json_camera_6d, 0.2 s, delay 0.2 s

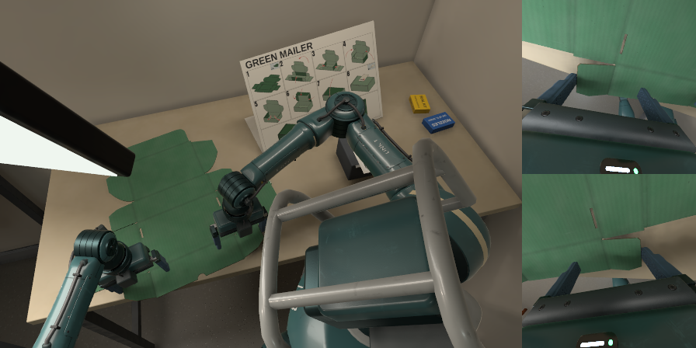R -53 157 885, -1 60 80, 91 -32 25, 110. L -287 251 836, 14 54 83, 90 -41 12, 110. Base. Camera 857, -7 -57 -82
{"right": {"position": [-0.053, 0.157, 0.885], "rotation": [-0.409, -0.734, 0.541, 0.912, -0.324, 0.250], "gripper": 0.110}, "left": {"position": [-0.287, 0.251, 0.836], "rotation": [-0.404, -0.736, 0.543, 0.904, -0.411, 0.115], "gripper": 0.110}, "base": [0.000, 0.000, 0.000]}

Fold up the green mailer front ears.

{"right": {"position": [-0.033, 0.164, 0.909], "rotation": [-0.413, -0.733, 0.541, 0.910, -0.313, 0.271], "gripper": 0.110}, "left": {"position": [-0.303, 0.272, 0.853], "rotation": [-0.401, -0.737, 0.544, 0.902, -0.422, 0.093], "gripper": 0.110}, "base": [0.000, 0.000, 0.000]}
